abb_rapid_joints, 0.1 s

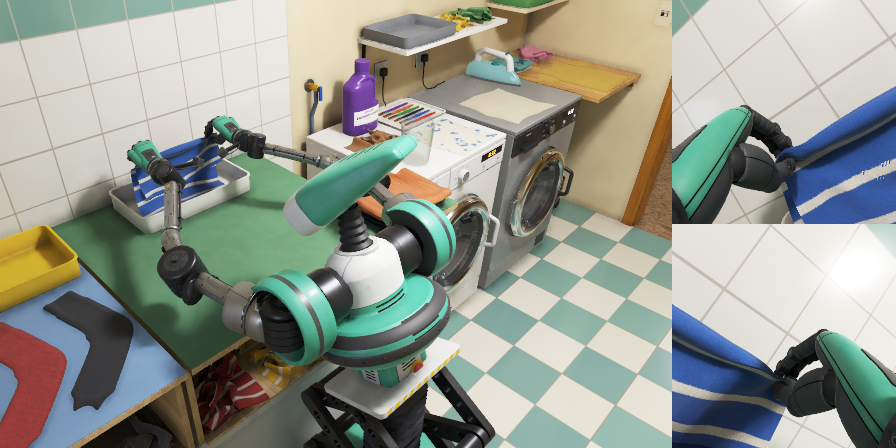R joints 114 21 -87 52 15 -30 76, 896 -134 1032, 79 4 -61, 62 0 79, 0, tips 16 41 123, 23 54 124, 6 53 124, -10 43 56, -22 42 51. L joints 106 17 -69 52 9 -33 65, 892 103 1036, 79 -6 -61, -61 0 -79, 0, tips 15 -41 123, 23 -54 124, 6 -54 124, -10 -43 56, -22 -41 51. Torso joints 106. Base. Camera -561 726 1791, 59 -58 -55, -70 -72 0
T_ROB_R: MoveAbsJ [114.1,21.0,-87.0,51.7,14.8,-30.1,76.2], vmax, fine, tool0;
T_ROB_R: g_MoveTo 0.0;
T_ROB_R: Set_thumb [15.5,40.5,122.6];
T_ROB_R: Set_index [22.7,53.6,124.4];
T_ROB_R: Set_middle [6.5,52.8,124.1];
T_ROB_R: Set_ring [-10.1,43.1,56.3];
T_ROB_R: Set_little [-22.1,42.0,51.2];
T_ROB_L: MoveAbsJ [106.0,16.7,-68.7,51.7,8.8,-32.9,64.6], vmax, fine, tool0;
T_ROB_L: g_MoveTo 0.0;
T_ROB_L: Set_thumb [15.4,-40.7,122.7];
T_ROB_L: Set_index [22.8,-53.7,124.4];
T_ROB_L: Set_middle [6.5,-53.8,124.2];
T_ROB_L: Set_ring [-10.0,-43.0,56.2];
T_ROB_L: Set_little [-21.8,-41.5,51.3];
Set_torso [105.8];
Set_base [0.0,0.0,0.0];

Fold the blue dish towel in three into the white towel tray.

T_ROB_R: MoveAbsJ [110.7,18.1,-84.5,46.2,4.2,-26.6,82.7], vmax, fine, tool0;
T_ROB_R: Set_thumb [17.5,55.5,116.6];
T_ROB_R: Set_index [21.3,45.9,121.4];
T_ROB_R: Set_middle [5.8,46.2,120.9];
T_ROB_R: Set_ring [-10.2,42.6,56.4];
T_ROB_R: Set_little [-21.6,41.7,51.8];
T_ROB_L: MoveAbsJ [103.7,14.2,-67.1,46.8,-0.7,-28.2,70.6], vmax, fine, tool0;
T_ROB_L: Set_thumb [16.7,-55.7,116.7];
T_ROB_L: Set_index [21.4,-46.0,121.4];
T_ROB_L: Set_middle [5.5,-45.8,120.2];
T_ROB_L: Set_ring [-10.6,-42.7,56.4];
T_ROB_L: Set_little [-21.4,-41.5,51.2];
Set_base [-0.1,0.1,0.0];
